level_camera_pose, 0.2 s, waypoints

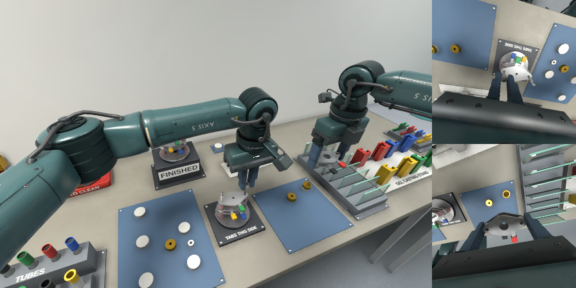R 284 347 395, 0 100 0, 93 0 36, 82. L 76 384 347, 0 100 0, -94 0 -35, 14. Base. Head 0 37. Camera 505, 0 60 80, 100 0 0
R571587349500600500593500536082 L519596337500600500406500465014 B500500500 E500500

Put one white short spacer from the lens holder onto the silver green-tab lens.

R571587349500600500593500536074 L519598337500600500406500465009
